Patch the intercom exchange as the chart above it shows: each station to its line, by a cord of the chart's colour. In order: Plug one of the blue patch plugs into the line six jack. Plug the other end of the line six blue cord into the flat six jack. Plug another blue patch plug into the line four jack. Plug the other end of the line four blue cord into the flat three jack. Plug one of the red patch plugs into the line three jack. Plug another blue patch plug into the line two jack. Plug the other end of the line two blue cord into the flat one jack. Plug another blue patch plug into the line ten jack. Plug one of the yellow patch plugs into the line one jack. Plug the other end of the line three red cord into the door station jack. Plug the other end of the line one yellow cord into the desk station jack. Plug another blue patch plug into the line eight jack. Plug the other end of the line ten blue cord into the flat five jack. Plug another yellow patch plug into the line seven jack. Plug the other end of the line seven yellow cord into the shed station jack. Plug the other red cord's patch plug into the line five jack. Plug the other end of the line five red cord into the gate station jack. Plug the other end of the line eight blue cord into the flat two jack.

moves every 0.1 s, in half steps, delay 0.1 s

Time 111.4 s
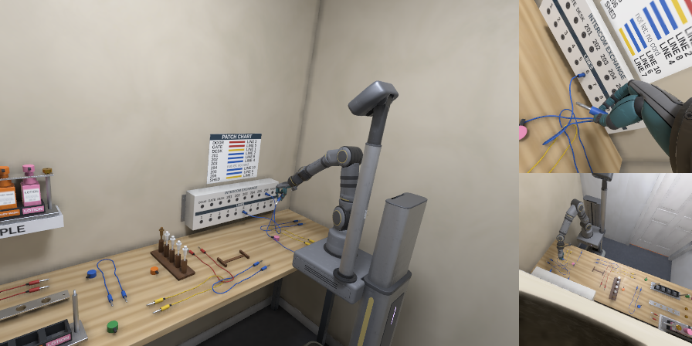C515 R542637635494598517417486554002t514529605i514550606m506538554e604556557

R421464461490566548500t501511496i502487495
R419474439484566548500t501513495i502486495m500500499
R422486422478566549500t501515495i502485495
R425496411476566546500t501517494i502484494
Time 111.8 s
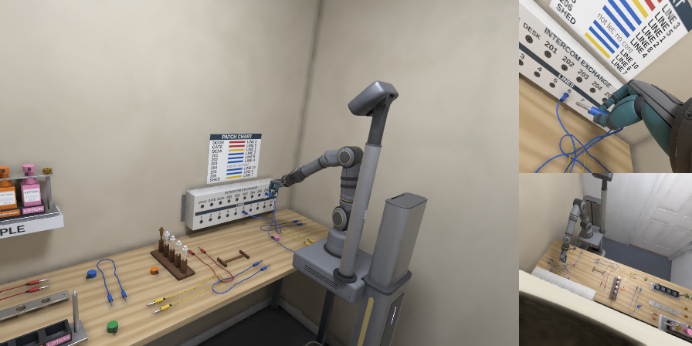C515 R529632629475595517447472580002t514529605i513550606m506538553e603555553

R423506404473568543500t502518493i503482493
R420518401473568540500
R415538404472570535500
R415558413472572529500e410528547
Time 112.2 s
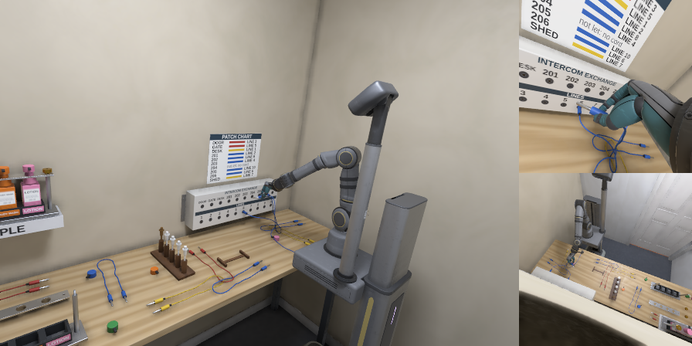C515 R516633614459590516486476596002t514530604i513550606m506538553e601555551

R418582432475576520500
R425602454479580513500
R433616477485582510500
R439620497490582510500
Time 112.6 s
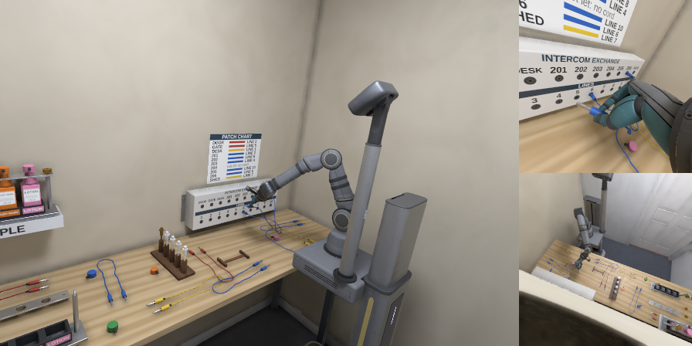C515 R503645604457587522528490596002t514530604i513550606m506538553e585561560

R440612517495576514500
R441598530499568516500
R443576539500552517500
R447556544500538514500
